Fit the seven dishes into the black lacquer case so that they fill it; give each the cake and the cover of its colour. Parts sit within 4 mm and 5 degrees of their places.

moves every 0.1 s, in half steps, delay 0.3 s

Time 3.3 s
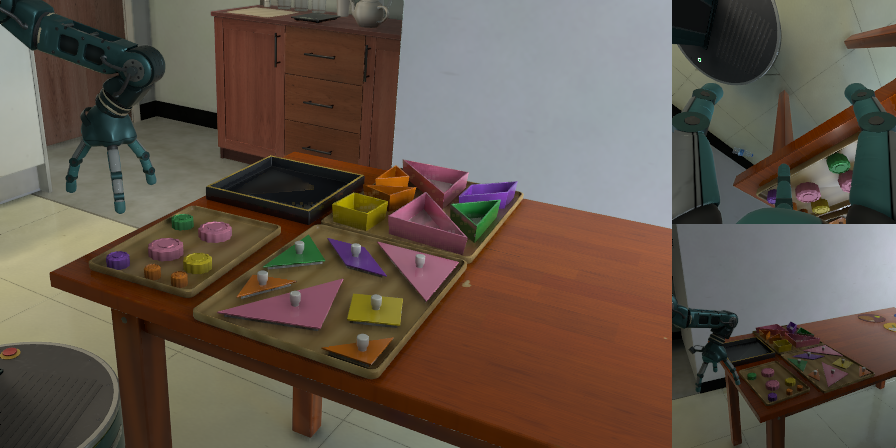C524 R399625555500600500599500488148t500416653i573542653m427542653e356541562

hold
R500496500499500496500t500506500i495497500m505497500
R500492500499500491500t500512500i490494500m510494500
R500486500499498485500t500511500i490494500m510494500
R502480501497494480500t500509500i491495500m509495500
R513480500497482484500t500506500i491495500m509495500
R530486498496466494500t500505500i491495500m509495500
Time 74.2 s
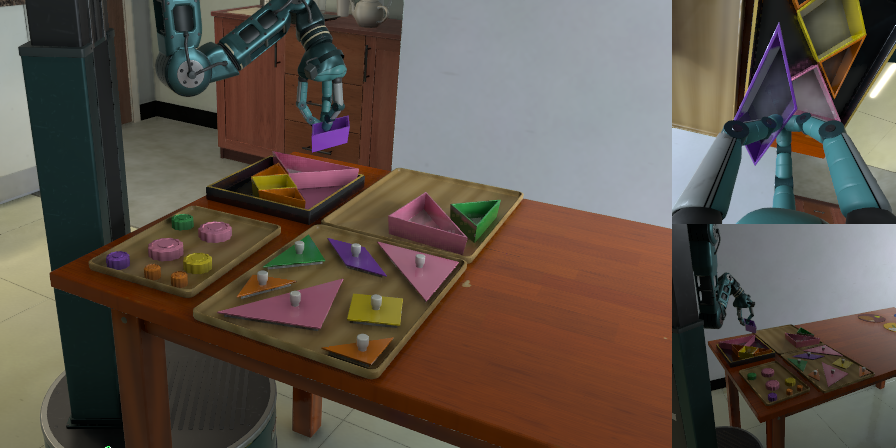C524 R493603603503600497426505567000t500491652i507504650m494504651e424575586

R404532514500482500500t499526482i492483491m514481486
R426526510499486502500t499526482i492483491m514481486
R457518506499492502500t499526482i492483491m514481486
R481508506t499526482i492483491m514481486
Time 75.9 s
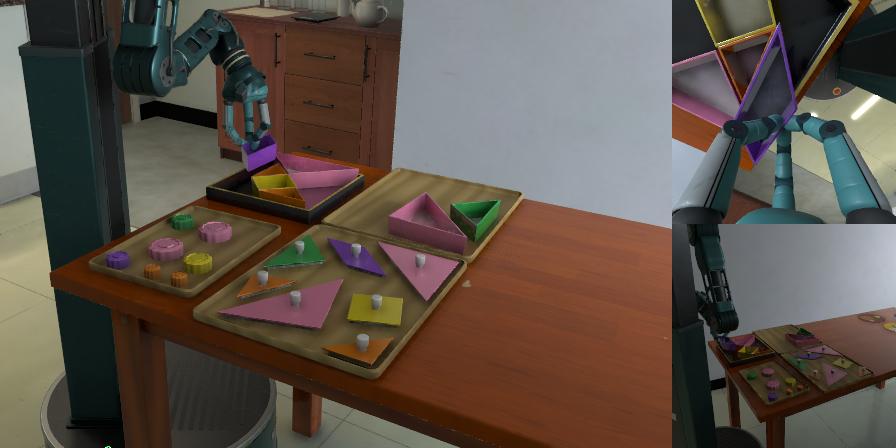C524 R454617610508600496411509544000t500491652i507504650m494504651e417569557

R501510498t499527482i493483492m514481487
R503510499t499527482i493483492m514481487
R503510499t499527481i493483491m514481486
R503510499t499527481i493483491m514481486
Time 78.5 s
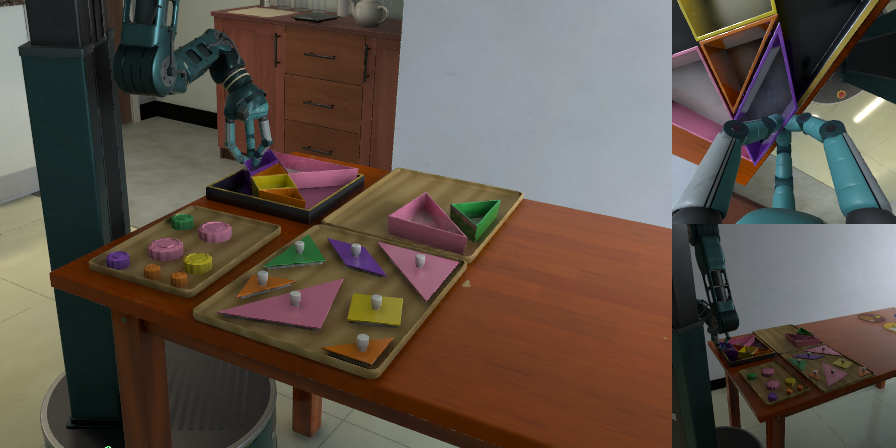C524 R455627610509600495410510543000t500491652i507504650m494504651e417569557

Rt499527482i493483492m514481487
Rt499527482i493483492m514481487
Rt499527481i493483491m514481487
Rt499527481i493483491m514481487
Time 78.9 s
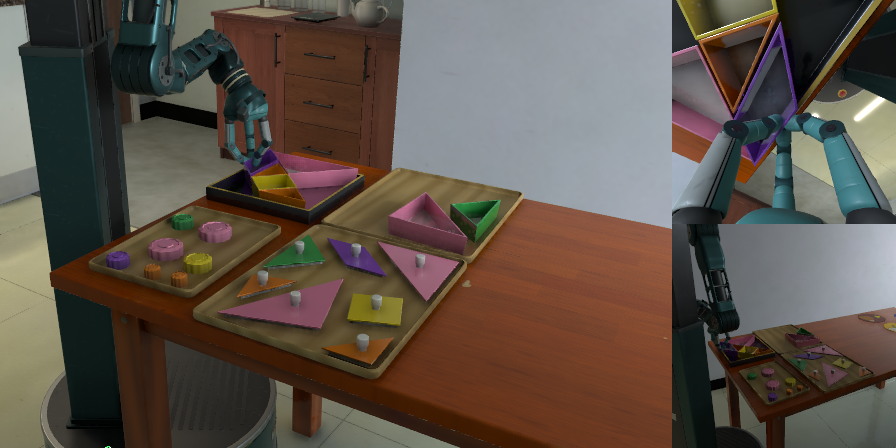C524 R455627610509600497410510542000t500491652i508504650m494504651e416568556

Rt499527481i493483491m514481487
Rt499527482i493483492m514481488
R499506497500500500500t499527482i493483492m513481488
R499504497t499527482i493483492m513481488
R501500498t499527481i493483491m514481487
R499498496500498500500t499527481i493483491m514481487
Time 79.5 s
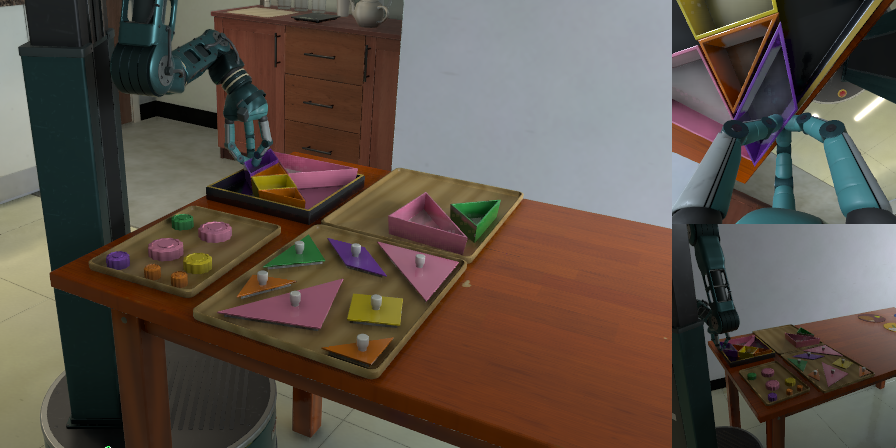C524 R455627610509600497410510542000t500491652i508504649m494504651e416569556

R499500496t499527482i493483492m514481487
R501500496t499527482i493483492m514481487
Rt499527482i493483492m514481487
Rt499527482i493483492m514481487
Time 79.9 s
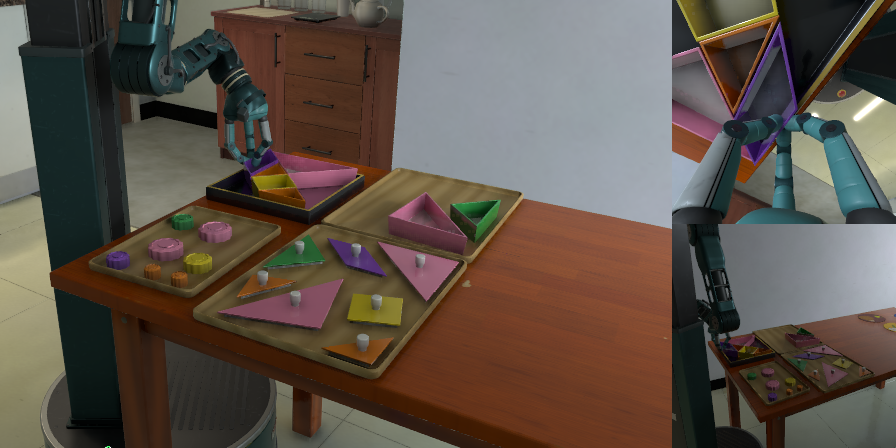C524 R455627609509600498410509542000t500491652i508504649m494504651e416568555

R500500500t499527482i493483492m514481487
Rt499527482i493483492m514481487
Rt499514492i495493496m508492494
R500498500t500500499i499500500m501500500
Rt500499500i501500500m499500500
R500498500t500499500i502501500m499501500
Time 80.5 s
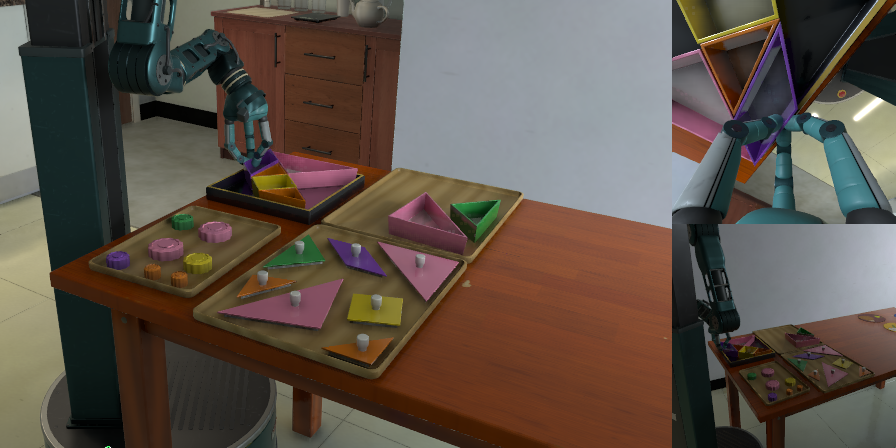C524 R455627609509600498410509542000t500491652i508504650m494504651e416568554

R500492500t500499500i502501500m498501500
R500486500t500499499i503502500m498501500
R500484500t500492499i510506501m489506500
R502486501500502500500t500486499i515508502m486508500
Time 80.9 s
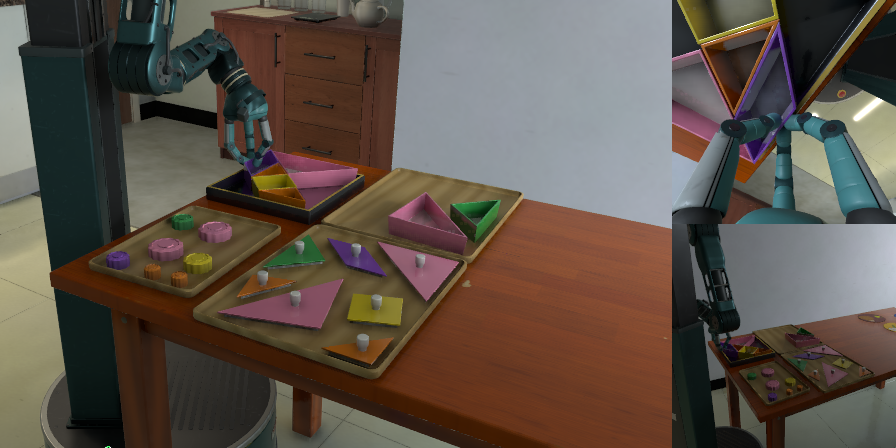C524 R455626609509600498410509542004t500488653i508505650m492504652e416568554

R513488498499504502500t500487500i513508502m487508500
R533488497497506503500i508504502m491505501
R557488491493512502500t500497501
R583490483490516503500
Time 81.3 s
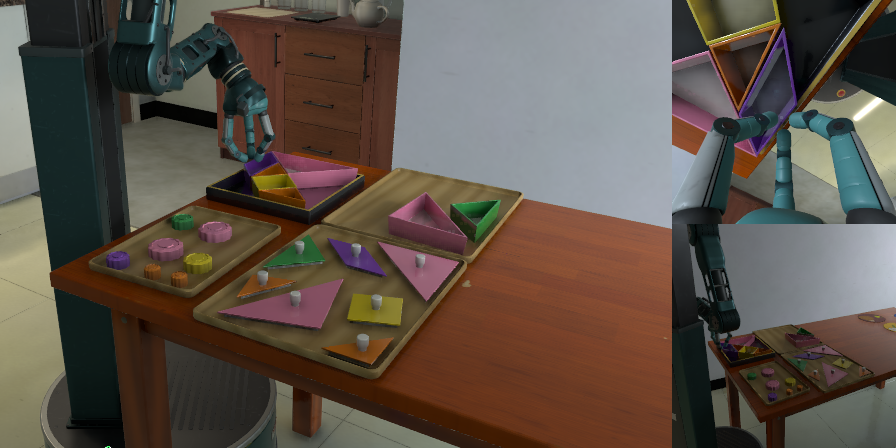C524 R455623609509600498410509542021t500480652i517510651m484509652e416568554

R601494468492518504500
R605494455495516502500
R605496444497514501500
R601496436502512501500
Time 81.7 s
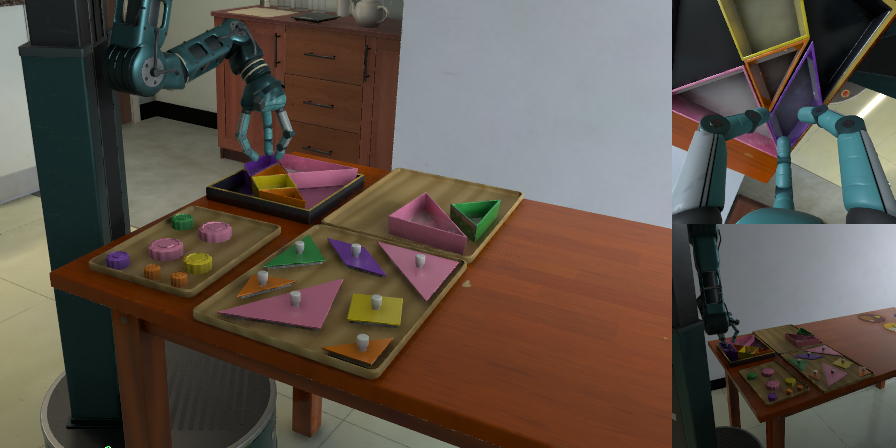C524 R467621607506600493413509549039t500472652i524514652m476514652e410571566

R598496433502510501500
R596498433503510499500
R596498433503510499500
R597498431503508499500
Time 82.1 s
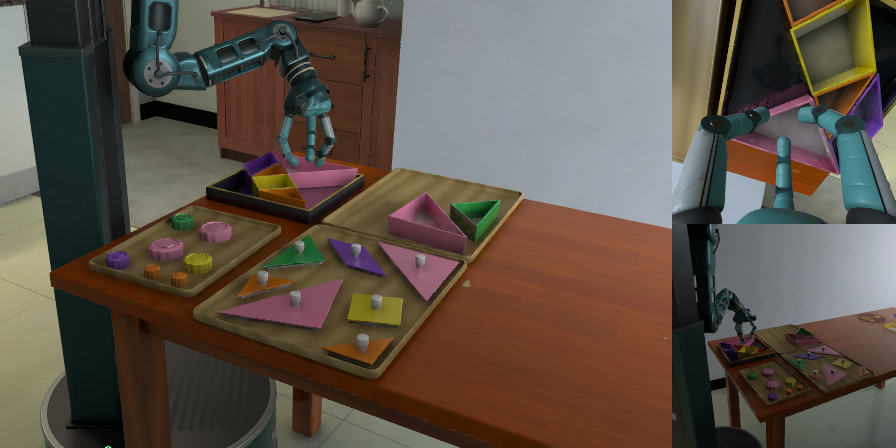C524 R489620595503600492419507558040t500472653i524514653m476514652e414574582

R595498430502508501500
R593498429504508501500
R595498430504508499500
R593498429503508499500
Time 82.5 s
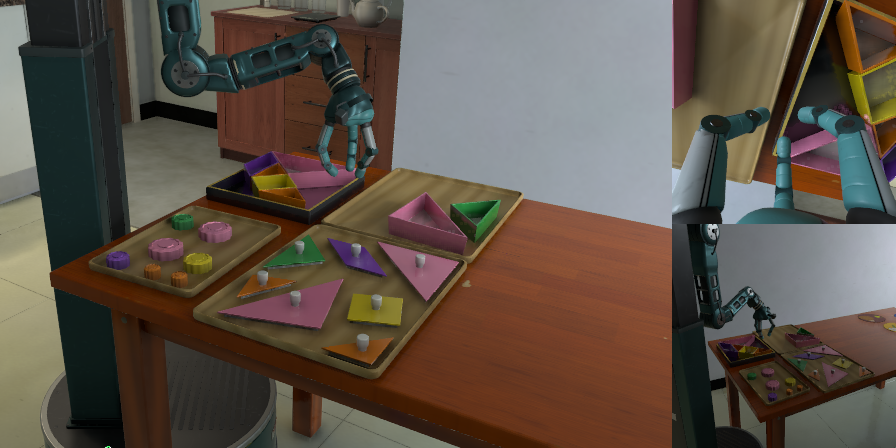C524 R510619580502600494423505564040t500472653i524514653m476514652e431575588

R593498429503508499500
R593496429503508499500
R587496436503508499500
R575498444502506501500
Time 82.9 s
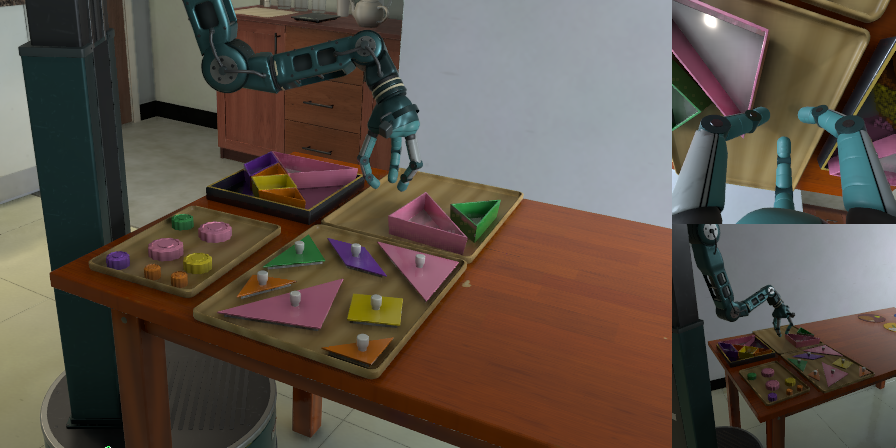C524 R529619564500600497427502569040t500472653i524514653m476514652e451571584

R554498462502504501500
R531498479501502498500
R512500491
R503500499
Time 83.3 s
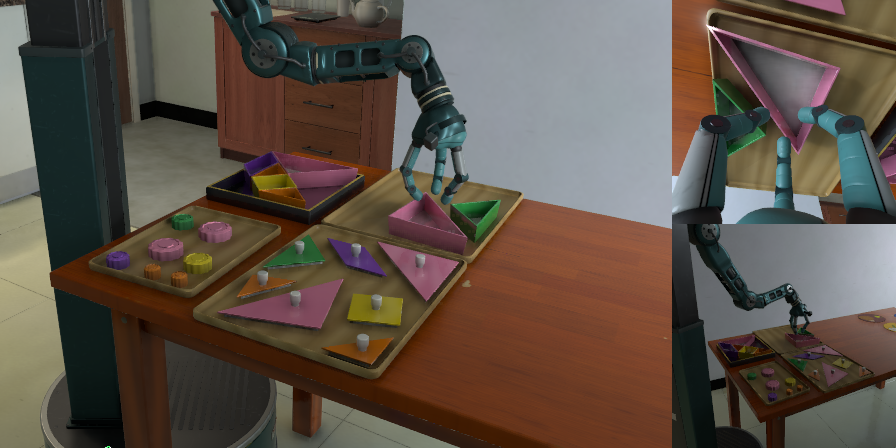C524 R548619549499600499431500573040t500472653i524514653m476514652e471561577

hold
hold
hold
R500502500t500506500i496497500m504497500
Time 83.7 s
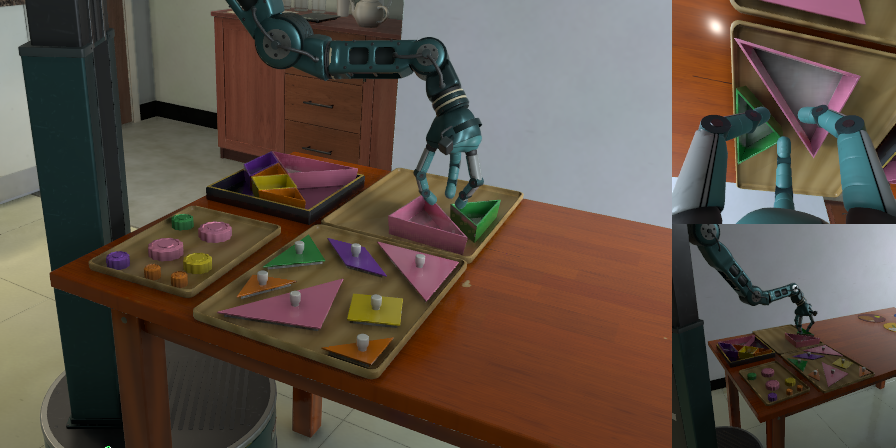C524 R552618546500600500432500573040t500472653i524514653m476514652e476557575

R502506501
R501516503t500506500i495497500
R503526503t500506500i495497500m505497500
R502530501t500505500i495497500
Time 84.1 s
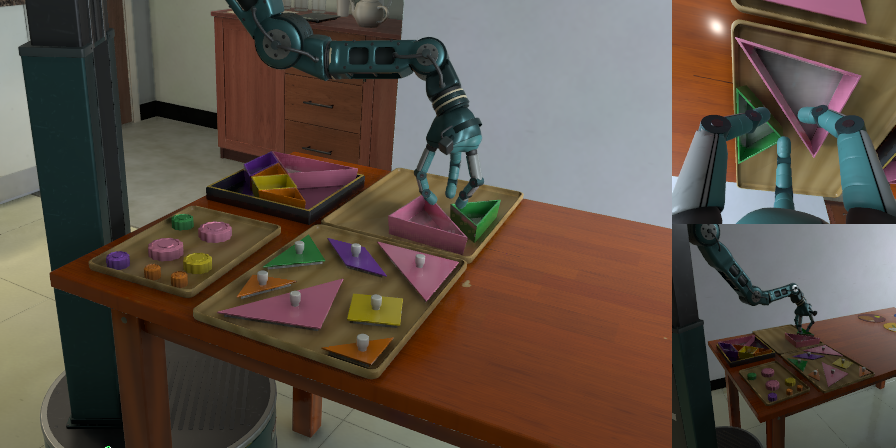C524 R552618547500600500432500573039t500472653i524514653m476514652e476557575

R502528501t500506500i495497500m504497500
R500520500t500506500i495497500m505497500
R500510500t500505500i495497500m505497500
R500504500t500506500i495497500m505497500
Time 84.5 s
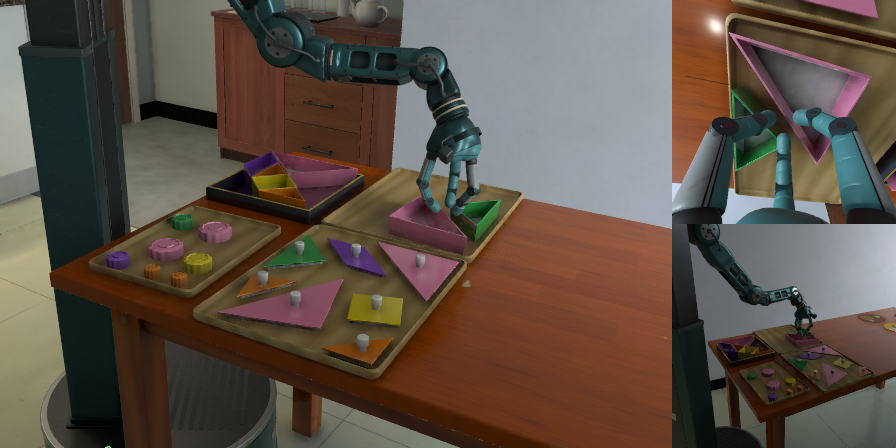C524 R552622547500600500432500573025t500480653i519511653m481511653e477557575

Rt500506500i495497500m505497500
Rt500506500i499499500m505497500
Rt500506500m505497500
Rt500505499m505497499
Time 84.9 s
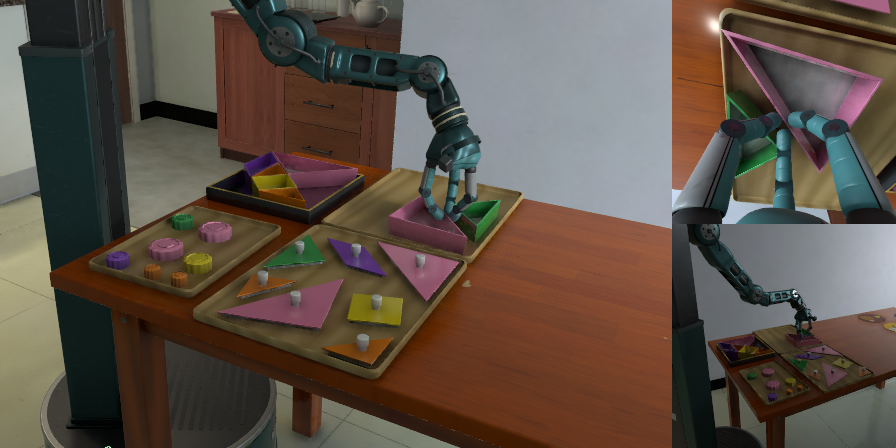C524 R552626547500600500432500573011t500488653i513507653m487507653e477556575

Rt500502499i498499499
Rt500510494i487493493m511494493
Rt500518489i477487485m520488485
Rt500523485i471483478m527485478
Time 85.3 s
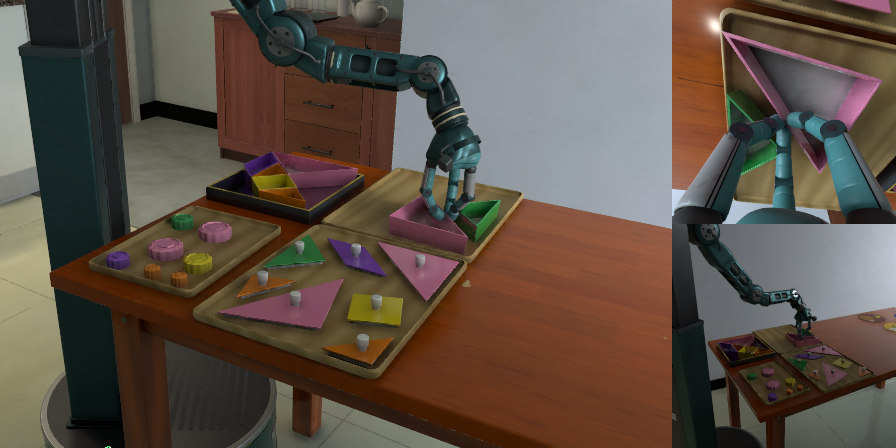C524 R553626547500600500432500573003t500493654i512507653m492505653e477556575

hold
hold
R500490500
R500480500
R500464500
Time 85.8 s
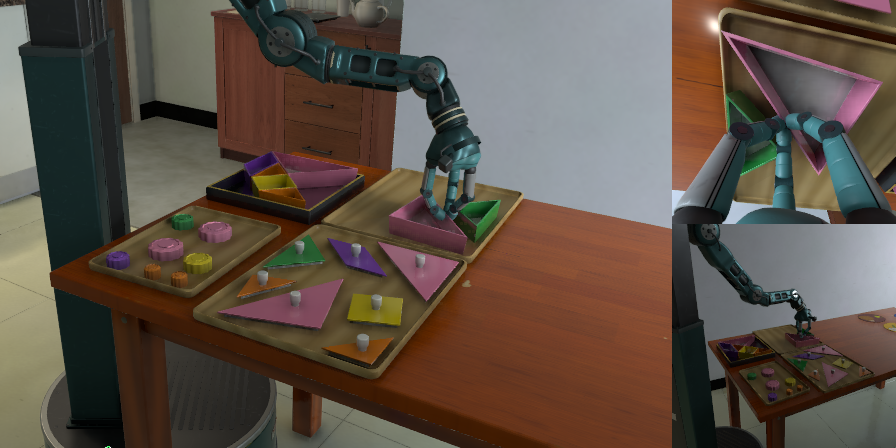C524 R552626547500600500432500573000t500494652i509505652m494503652e477556575

R498452499
R500448500
R497454501499502502500
R492470506499504502500
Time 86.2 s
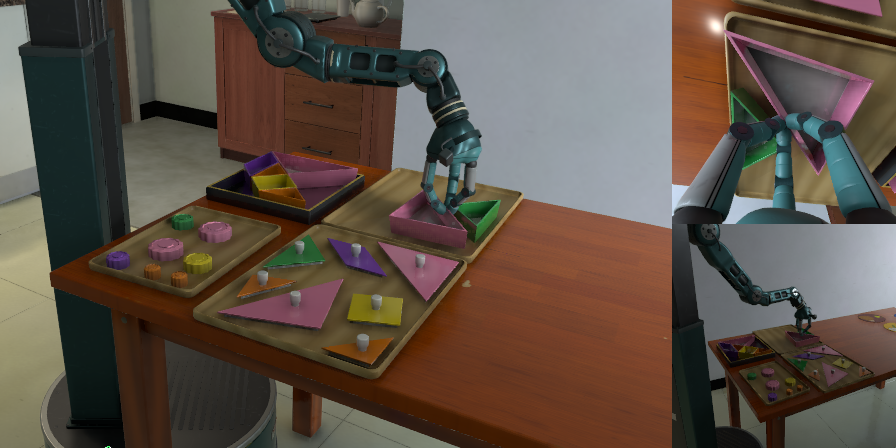C524 R553622547500600500432500573000t500494652i509505652m494503652e476557575

R481488512501508503500
R457500525501516503500
R435502540501526503500
R416502551501534504500
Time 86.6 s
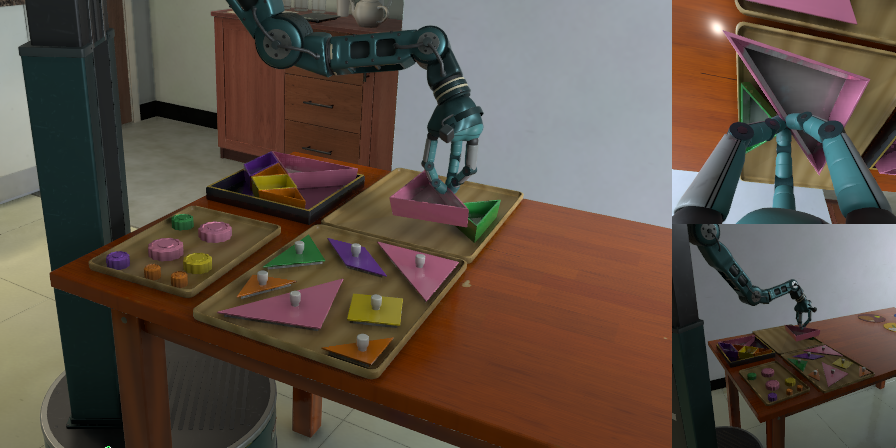C524 R552613547500600499433500574000t500494652i509505652m494503652e475558575

R406502555502538507500
R403504557502538507500
R403506557502538507500
R403506557502538507500
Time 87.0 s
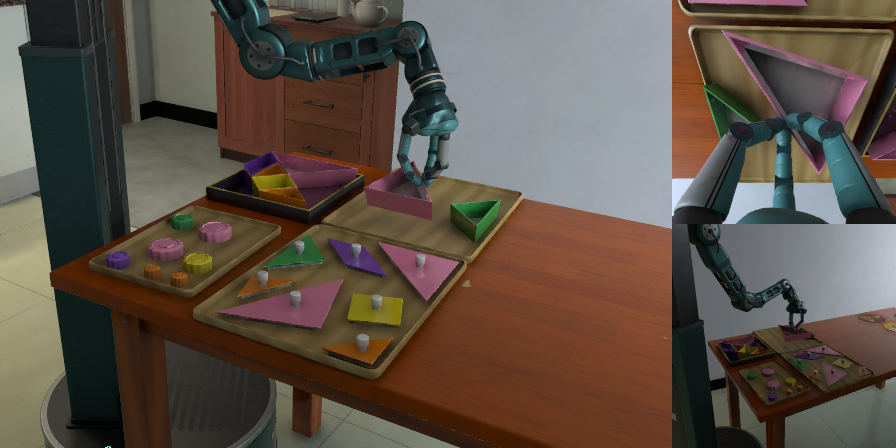C524 R539614555499600501447499585000t500494652i509505652m494503652e466564580

R405506557501538509500
R419504549499534508500
R433504540500528506500
R456504527501518504500
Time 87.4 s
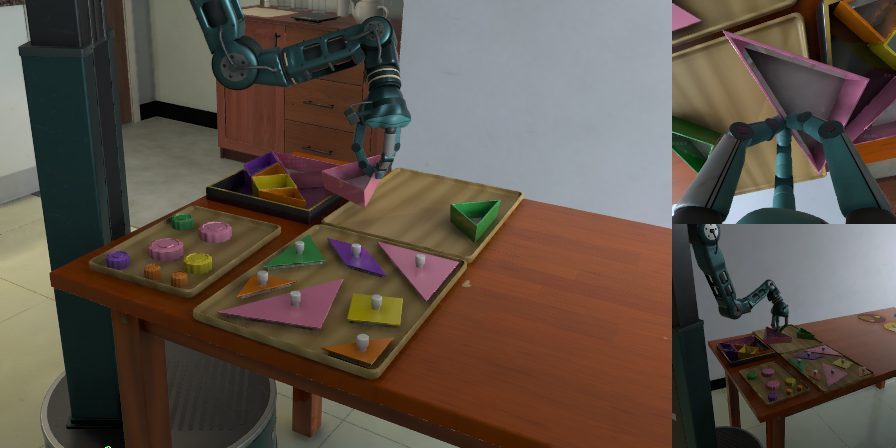C524 R518615568495600503473496596000t500494652i509505652m494503652e452571586

R478502513501510504500
R492500504
hold
hold
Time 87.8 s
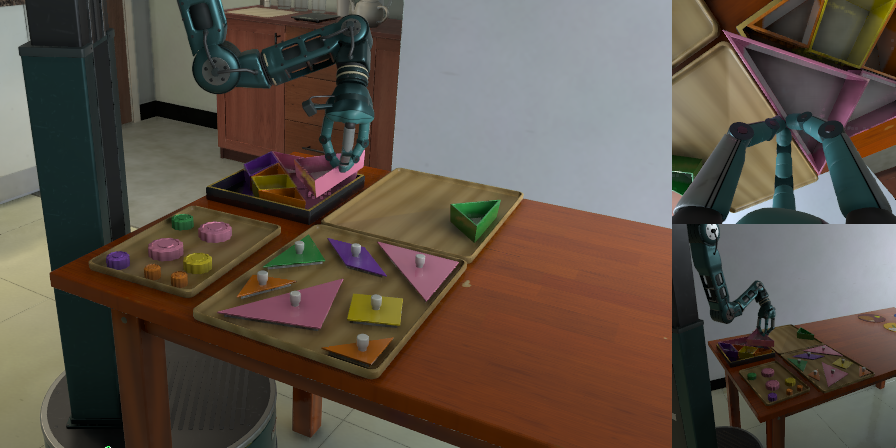C524 R504615576493600503492496600000t500494652i509505652m494503652e443573588

hold
hold
R500502500501498504500
R500506500502498507500
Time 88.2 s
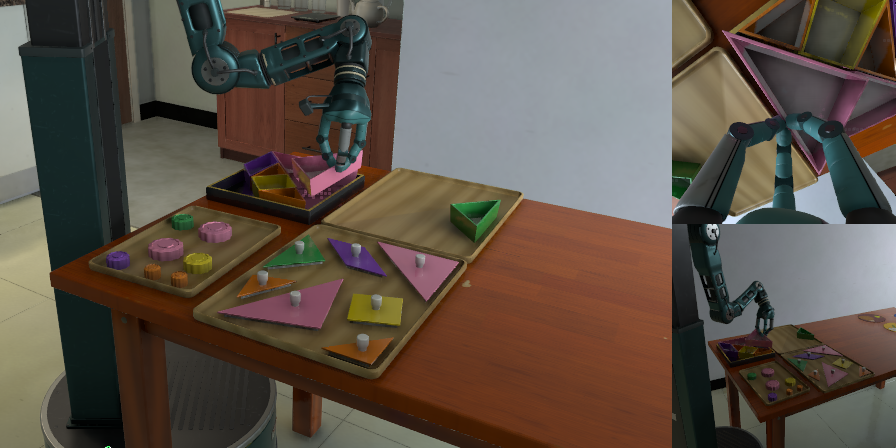C524 R503616577492600504495496600000t500494652i509505652m494503652e443573588

R500508500500498506500
R500510500500498506500
R500510500
R498510499
R496510499
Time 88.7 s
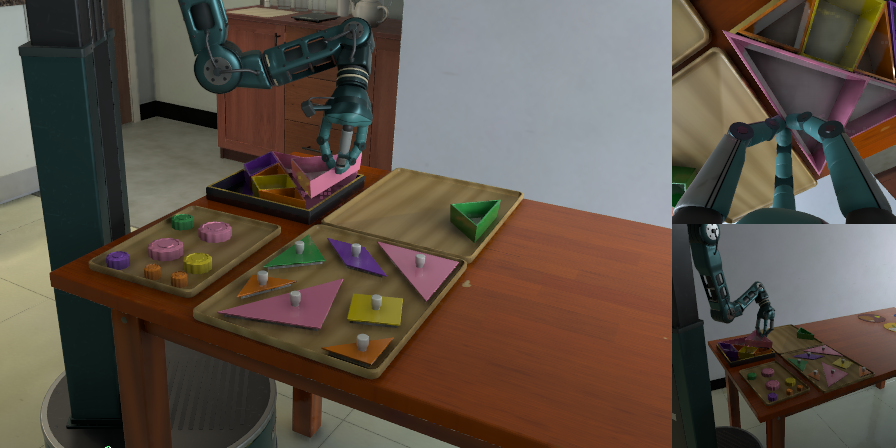C524 R503617577488599504494495600000t500494652i509505652m494503652e444573588

R496510499
R498510499
R498510499
R498510499
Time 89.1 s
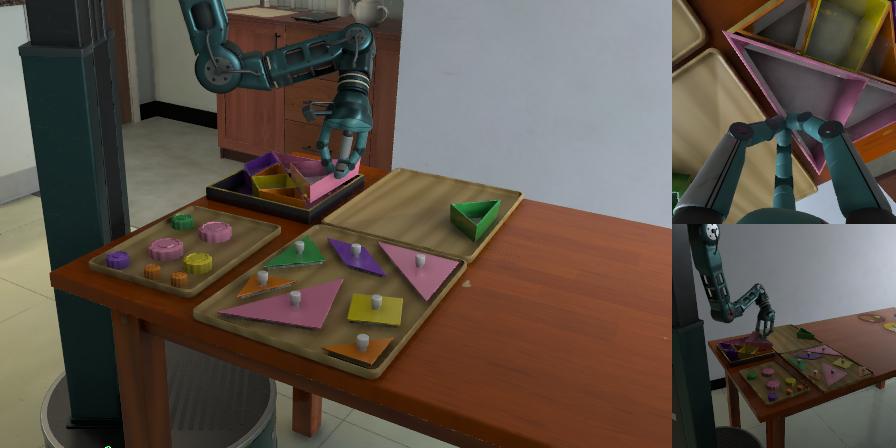C524 R502620577486599504494495600000t500494652i509505652m494503652e444573588

R500510500
R500510500
R500510500
R500510500
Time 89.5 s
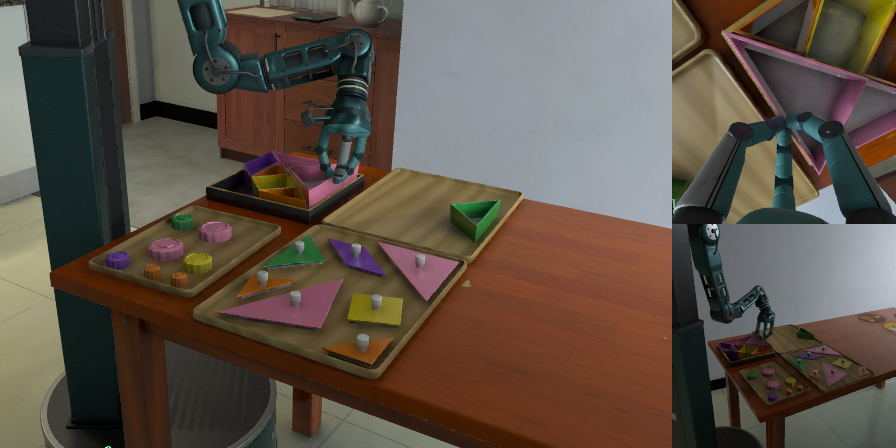C524 R502622577486599504494495600000t500494652i509505652m494503652e443573588

R500510500
R500510500
R500508500
R500506500
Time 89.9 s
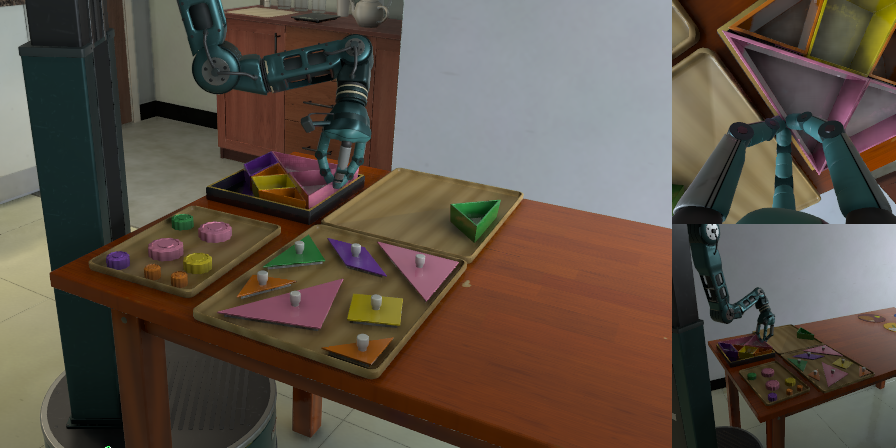C524 R502625577486599504494495600000t500494652i509505652m494503652e443573588

hold
hold
Rt500515492i481489488m517490488
Rt500504499i495497498m504497498
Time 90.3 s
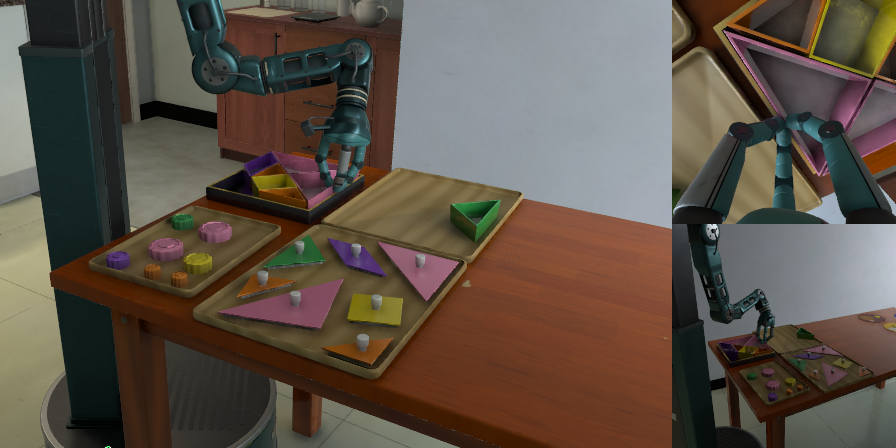C524 R502626577487599504494495600000t500495652i509505652m494503652e443573588

R499500502t500499500i501500500m499500500
R500500500t500498500m499501500
R500492500t500498499i501500499m499501499
R500484500t500497499i501501499m499501499
R500482500t500492500i505503499m495503500
R503486499500502500500t500486500i510506499m490506500
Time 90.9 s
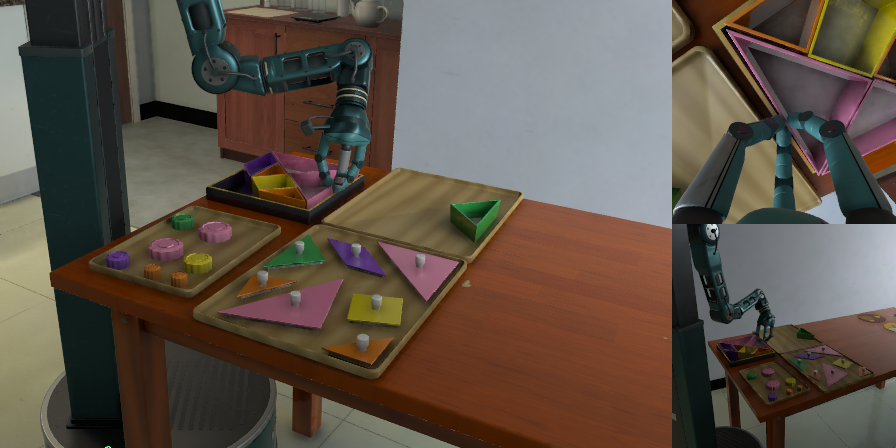C524 R502626577487599504494495600003t500493653i512507653m492505652e443573588

R513486492498508499500t500483501i514508500m485508501
R529488485496518499500t500487500i510506500
R554494475495534496500i505503501
R574498465494548494500
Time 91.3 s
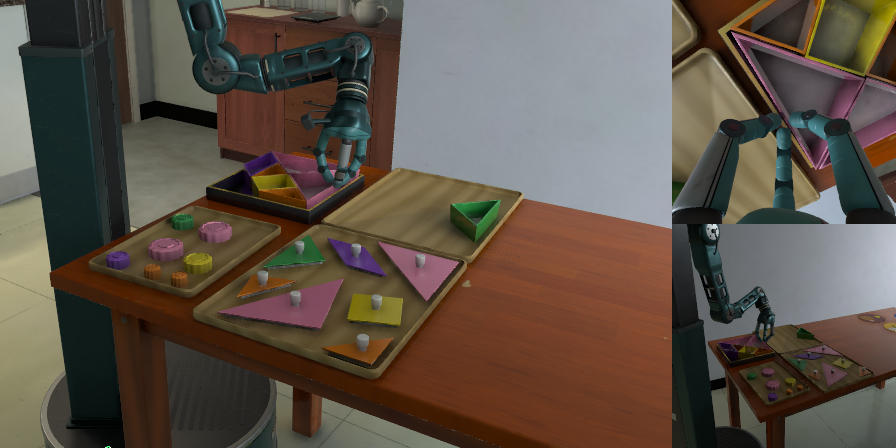C524 R502623577487599504494495600015t500485652i516509652m488507652e443573588

R585500458493556491500
R588502457493562491500
R583502459493566491500
R575500463493570489500
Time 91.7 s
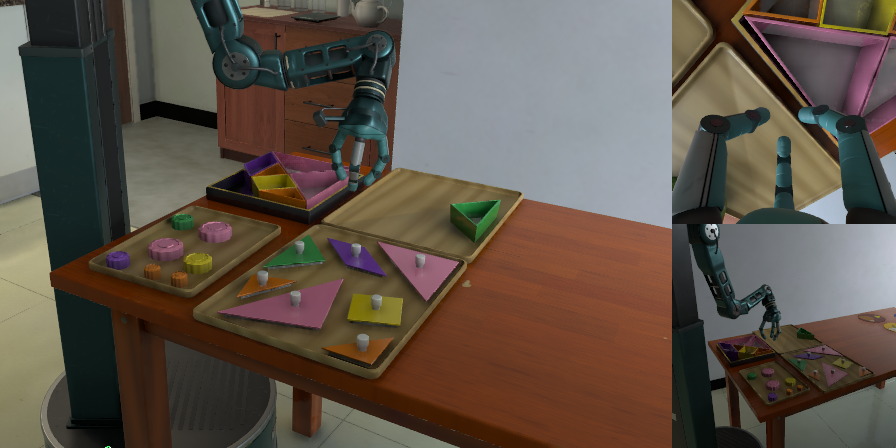C524 R513621572490599503518499598039t500472652i525515653m477514653e456569587

R560500468496572488500i499500500
R549500475498574489500
R536498481500576489500
R527496484500576489500
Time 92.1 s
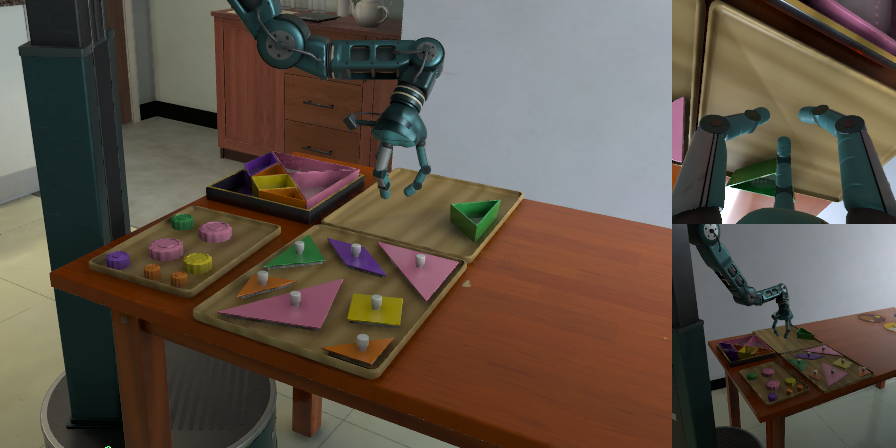C524 R531622563498600501562500579040t500472652i525514653m476514653e477557582

R519496488501576490500
R515494488503576491500
R512494491505576491500
R511494493507576492500
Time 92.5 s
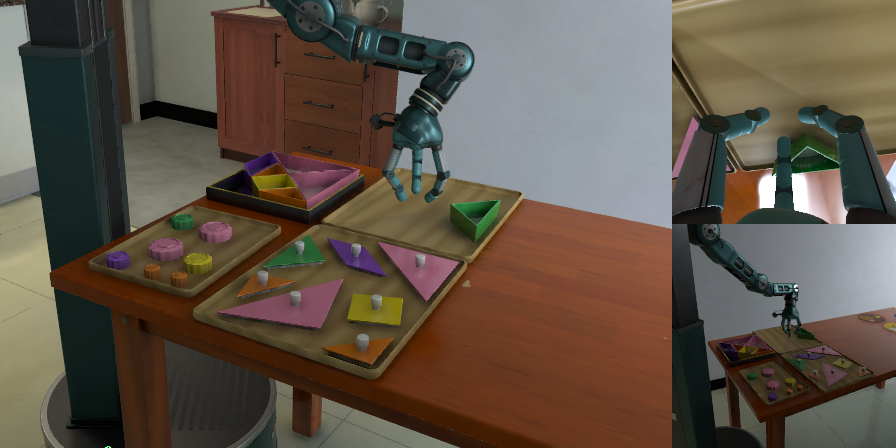C524 R539621558505600499591495540039t500472652i524514653m476514653e490544576

R511492493508576494500
R511492493508576494500
R513494492510576497500
R513496494511576500500
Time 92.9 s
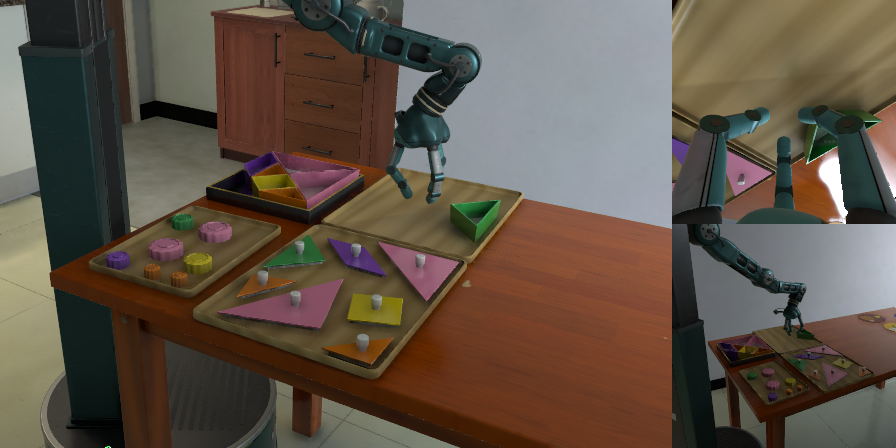C524 R542620556511599497597488477039t500472652i524514653m476514653e492539570

R515494493511576500500
R515496493509576499500
R517494493508578501500
R515496495510576501500
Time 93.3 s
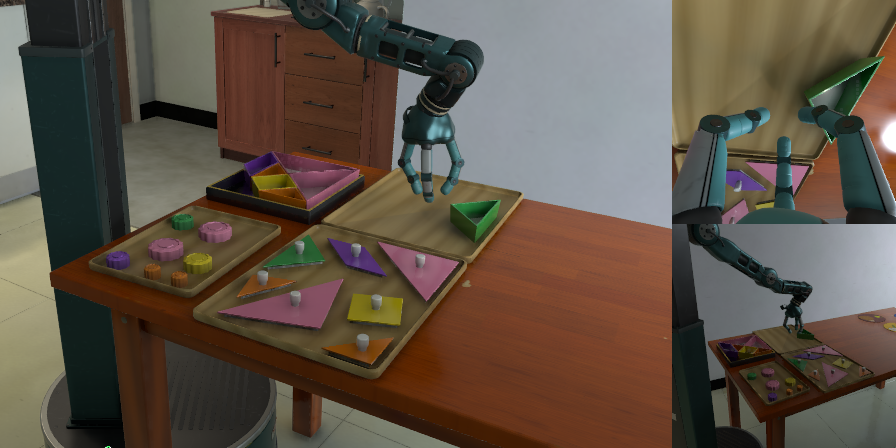C524 R545619555512599497569490428039t500472652i524514653m476514653e492538564

R517496493508576501500
R515498493508576503500
R517496493508576503500
R517496495508576503500
